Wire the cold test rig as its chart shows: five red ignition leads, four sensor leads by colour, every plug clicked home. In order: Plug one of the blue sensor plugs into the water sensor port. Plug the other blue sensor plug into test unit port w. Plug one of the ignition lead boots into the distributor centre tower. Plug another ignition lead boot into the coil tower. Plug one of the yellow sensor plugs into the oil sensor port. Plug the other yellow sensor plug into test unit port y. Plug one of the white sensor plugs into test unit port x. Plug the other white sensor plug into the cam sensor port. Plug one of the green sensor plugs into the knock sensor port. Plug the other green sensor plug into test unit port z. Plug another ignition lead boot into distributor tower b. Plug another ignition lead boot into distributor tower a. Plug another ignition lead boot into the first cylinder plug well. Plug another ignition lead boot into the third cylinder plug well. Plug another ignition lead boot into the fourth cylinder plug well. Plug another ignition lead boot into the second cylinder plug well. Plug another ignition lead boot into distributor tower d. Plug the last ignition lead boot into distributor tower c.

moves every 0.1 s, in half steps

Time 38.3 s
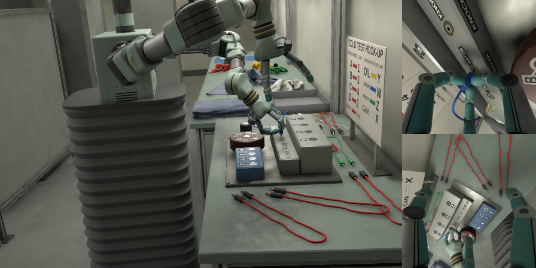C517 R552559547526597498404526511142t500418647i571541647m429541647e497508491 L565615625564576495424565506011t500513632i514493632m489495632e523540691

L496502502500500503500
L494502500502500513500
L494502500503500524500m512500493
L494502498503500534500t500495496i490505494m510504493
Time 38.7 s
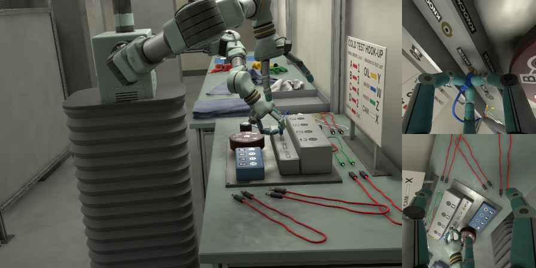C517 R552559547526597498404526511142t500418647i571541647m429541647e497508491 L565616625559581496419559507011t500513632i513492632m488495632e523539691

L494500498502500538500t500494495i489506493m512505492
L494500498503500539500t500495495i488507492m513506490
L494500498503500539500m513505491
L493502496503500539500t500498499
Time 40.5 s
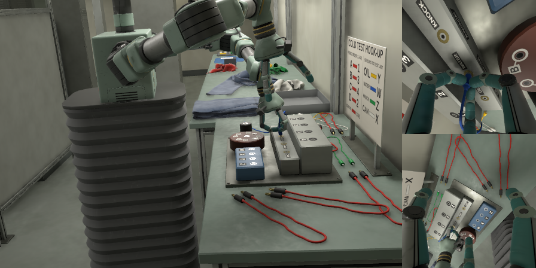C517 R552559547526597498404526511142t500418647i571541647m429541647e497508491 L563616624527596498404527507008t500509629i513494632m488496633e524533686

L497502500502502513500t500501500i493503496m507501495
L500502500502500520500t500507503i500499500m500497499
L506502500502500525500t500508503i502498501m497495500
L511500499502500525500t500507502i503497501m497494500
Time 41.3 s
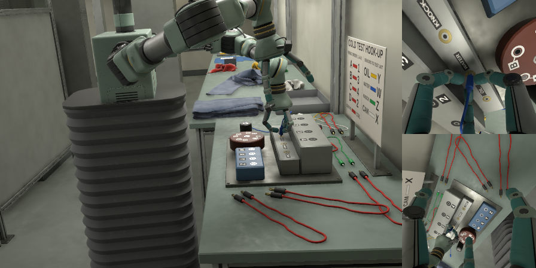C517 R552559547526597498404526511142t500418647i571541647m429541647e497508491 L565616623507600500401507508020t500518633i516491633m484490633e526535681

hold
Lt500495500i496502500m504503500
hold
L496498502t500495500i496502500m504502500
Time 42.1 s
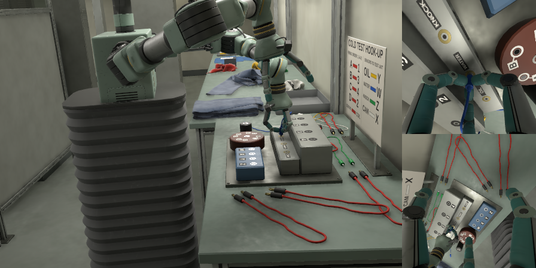C517 R552559547526597498404526511142t500418647i571541647m429541647e497508491 L565616623507600500401507508010t500513633i510494632m487493633e526535681

L493504502t500485490i483510484m520511484
L495508503t500486490
L496512502
L497518503t500485489i481511483m520512483
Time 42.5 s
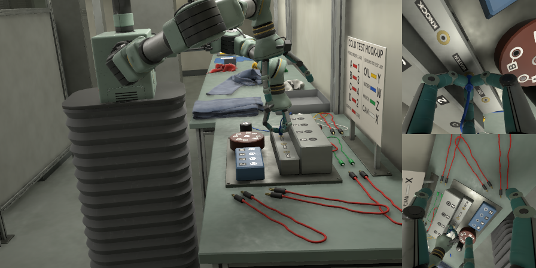C517 R551559547526597498404526511142t500418647i571541647m429541647e497508491 L564617623507600500401507507008t500512632i510495632m489493632e526535681

L497520503t500483487i479512480m522513480
L497522503t500481486i477513478m524514478
L497520503
L496516505
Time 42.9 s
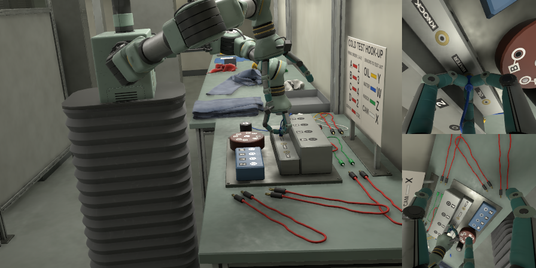C517 R551559547526597498404526511142t500418647i571541647m429541647e497508491 L564618623508600500401508508008t500512632i510494632m489493632e526537681

hold
L497512503
L497506503
L497500503
L497496503
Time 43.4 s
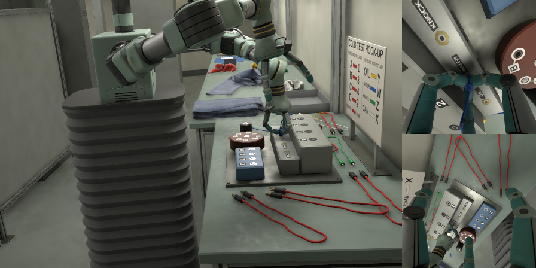C517 R552559547526597498404526511142t500418647i571541647m429541647e497508491 L564618623507600500401507507008t500511632i510494632m489493632e526536681

hold
L497496503
hold
Lt500482486i478513479m523514479
L497496503t500486489i482510484m519512484
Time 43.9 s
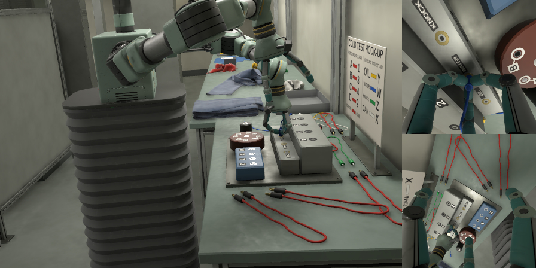C517 R552559547526597498404526511142t500418647i571541647m429541647e497508491 L564618623507600500401507508008t500511633i510494632m489493632e526536681

Li482510485m519512485
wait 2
Lt500488490i484509486m517511486
Lt500495495i492505493m509506493
Lt500503499i501499499m499501499
Lt500506500i505497500m496498500
Lt500506500i505496500m495498500
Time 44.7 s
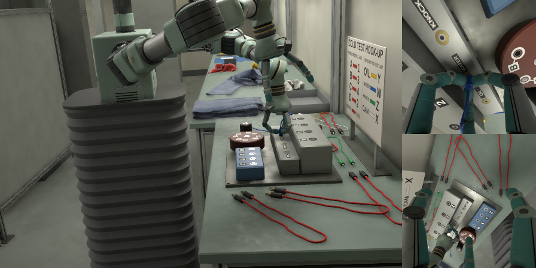C517 R552559547526597498404526511142t500418647i571541647m429541647e497508491 L564618623507600500401507508012t500514632i512494632m488492632e526536681

Li505497501
Lt500501500i502499500
Lm500500501
L497490503t500501500i501500500m499499500
L496478502
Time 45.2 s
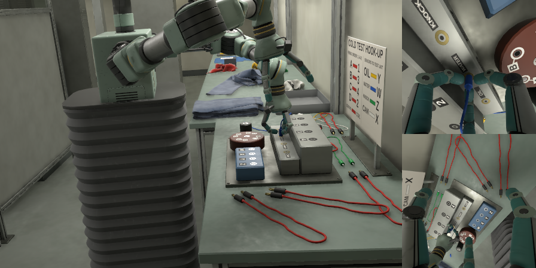C517 R552559547526597498404526511142t500418647i571541647m429541647e497508491 L564618623507600500401507508020t500518632i516491632m484491633e526536681

L495456503
L493434502
L490416515503508503500t500502500i502498500m498499500
L489406538510520506500
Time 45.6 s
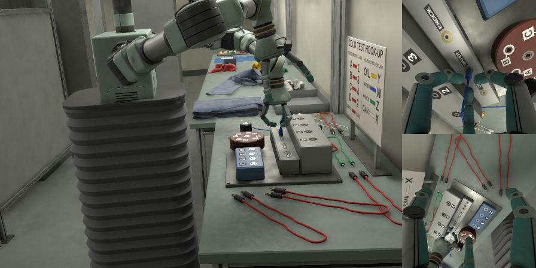C517 R552559547526597498404526511142t500418647i571541647m429541647e497508491 L564609624507600500401507508023t500520632i517491632m483490632e525530682

L487414571518532510500i501499500
L485430598522538511500
L481450618524540515500
L479466629523540517500
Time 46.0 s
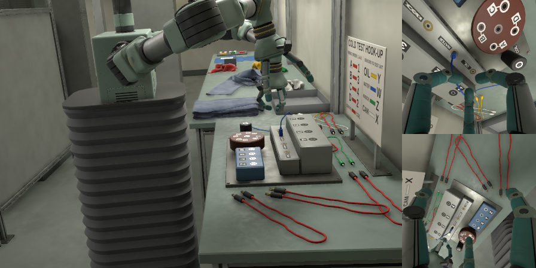C517 R552559547526597498404526511142t500418647i571541647m429541647e497508491 L561598637503599510404500527026t500521632i518490632m482489632e523521689

L480478635521540518500
L480488638521540518500
L480494638521538518500
L480502638522538521500
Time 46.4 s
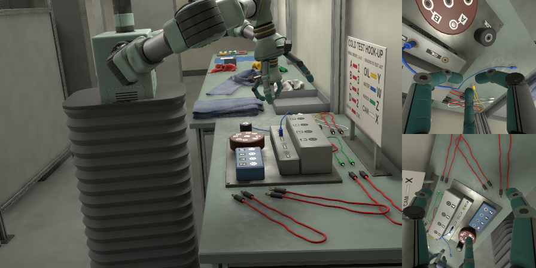C517 R552559547526597498404526511142t500418647i571541647m429541647e497508491 L558595659496598521413487547026t500521632i518490632m482489632e518519701

L479508639520538522500
L479516639520536522500
L479522639517536523500
L480528638517536523500
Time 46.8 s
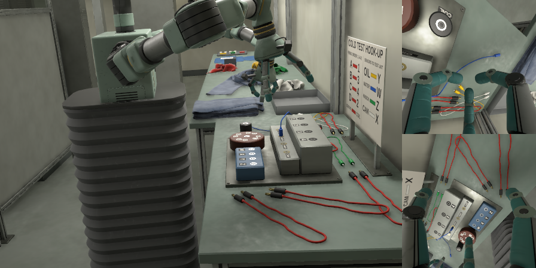C517 R552559547526597498404526511142t500418647i571541647m429541647e497508491 L555597681490594533427471562026t500521632i518490632m482489632e514522711

L480538635516536524500
L481546631518534526500
L481558625516534527500
L483570619516532527500
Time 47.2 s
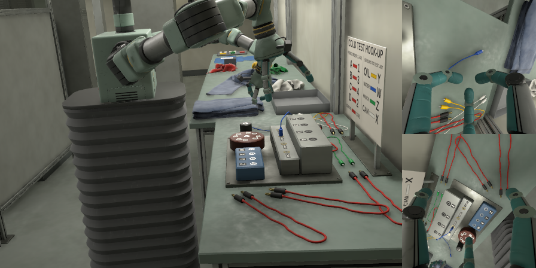C517 R552559547526597498404526511142t500418647i571541647m429541647e497508491 L552604703485589544445456571026t500521632i518490632m482489632e509528720

L485586608514532527500
L486604591514530527500
L489606569510526522500
L491596542508518515500
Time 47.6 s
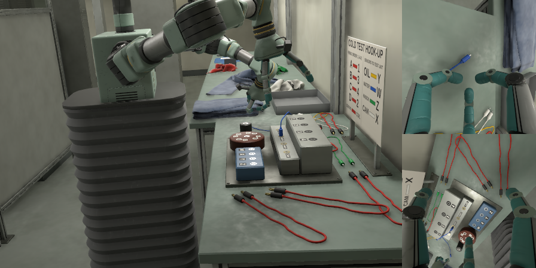C517 R552559548526597498404526511142t500418647i571541647m429541647e497508491 L550617718480583552463445575026t500521632i518490632m482489632e508541723

L496570520
L498538506
L497514500500502500500
hold
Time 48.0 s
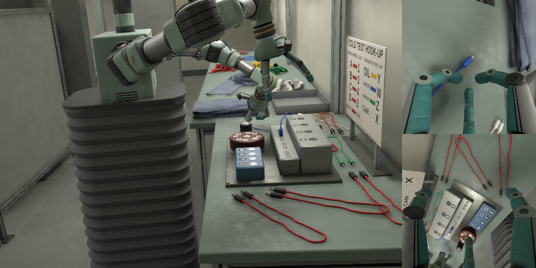C517 R552559548526597497404526511142t500418647i571541647m429541647e497508491 L550629722479581555471441575026t500521632i518490632m482489632e508548721

L497498500
hold
L495498503
L484506510
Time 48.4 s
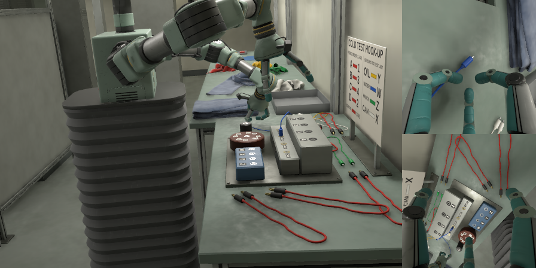C517 R552559548526597497404526511142t500418647i571541647m429541647e497508491 L549629722479581555471441576026t500521632i518490632m482489632e508548721

L469516521
L457524529500498500500
L453528531
L465530526
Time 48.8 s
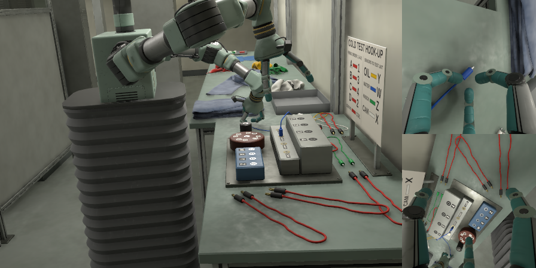C517 R552559547526597498404526511142t500418647i571541647m429541647e497508491 L544632725479581555471441575026t500521632i518490632m482489632e504549725

L479528516
L492522506
L496514502t500496500i497502500m503502500
L498508499t500492500i493504500m507504500
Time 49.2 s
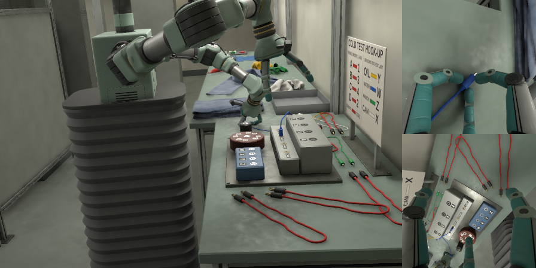C517 R552559548526597497404526511142t500418647i571541647m429541647e497508491 L542637727479581555470441575022t500519632i517491632m483491632e503552727

L497504500t500497499i497501498m503502498
L497506500t500495497i492504495m508504495
L497506500t500492495i489505492m511506492
L499506502i489505494m511505494
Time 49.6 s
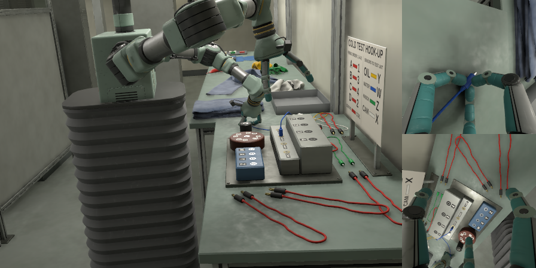C517 R552559547526597498404526511142t500418647i571541647m429541647e497508491 L542637727479581555470441575012t500514630i513494630m487494630e503552726

L497508500
Lt500495499i488505493
L496506502t500497500i488504492m511504493
L496498505m511503492
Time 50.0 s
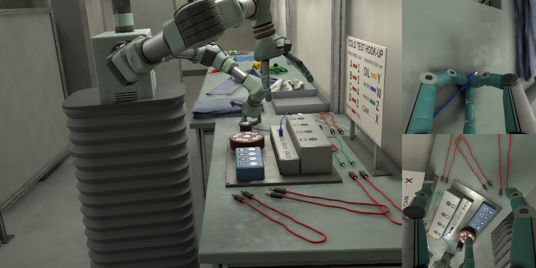C517 R551559547526597498404526511142t500418647i571541647m429541647e497508491 L542637727479581555470441575010t500511628i514495632m487495631e503552726

L496488505
L496476505t500498501i487503491
L496462502
L497452500i486504490
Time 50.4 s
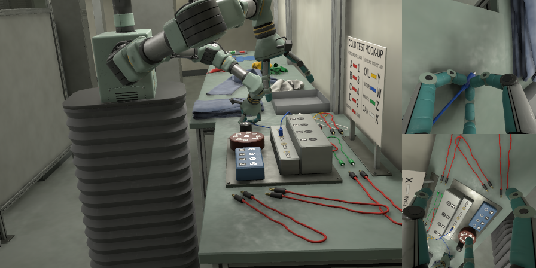C517 R552559548526597497404526511142t500418647i571541647m429541647e497508491 L542634727479581555470441575010t500511629i513495632m487495631e502550727

L496450499m512503491
L496454499
L497460500t500499500
Li486503490
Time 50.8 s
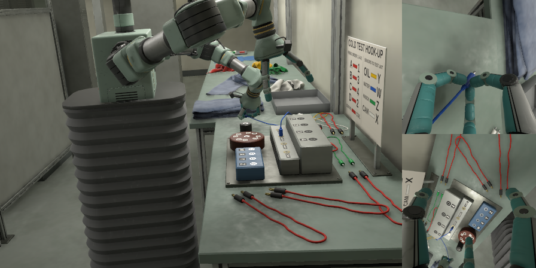C517 R552559547526597497404526511142t500418647i571541647m429541647e497508491 L542627727479581555470441575010t500511629i513495631m487495631e502546729

L500484500t500499501m513502491
hold
L498496499
Li486503489
